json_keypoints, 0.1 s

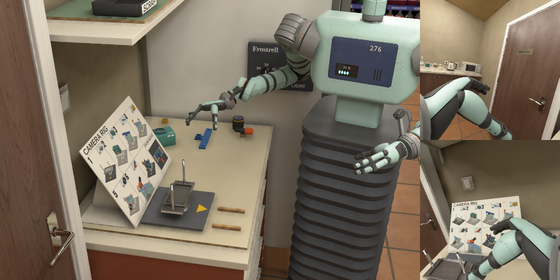R 198 -471 233, 82 6 -57, 12 -99 7, 81, tips 13 -10 103, 18 89 104, 3 90 105. L 432 89 362, 26 -86 -45, -95 -16 -25, 81, tips 13 10 103, 18 -89 104, 3 -89 105. Base. Camera 1454 229 952, -78 -41 -48, -47 89 -1
{"right": {"points": [99.9, -478.3, 301.6, 191.8, -421.2, 229.3, 204.3, -520.7, 236.4], "thumb": [12.6, -10.4, 103.3], "index": [17.8, 89.0, 104.3], "middle": [3.4, 89.6, 105.3]}, "left": {"points": [400.3, 191.8, 415.9, 383.8, 80.9, 349.8, 479.8, 97.2, 375.1], "thumb": [12.7, 10.2, 103.3], "index": [17.8, -89.0, 104.3], "middle": [3.4, -89.5, 105.3]}, "base": [0.0, 0.0, 0.000]}

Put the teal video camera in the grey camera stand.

{"right": {"points": [107.5, -534.0, 323.8, 196.9, -504.6, 234.0, 199.7, -601.4, 261.4]}, "left": {"points": [400.7, 191.0, 415.9, 384.2, 80.2, 349.8, 480.2, 96.5, 375.0]}}
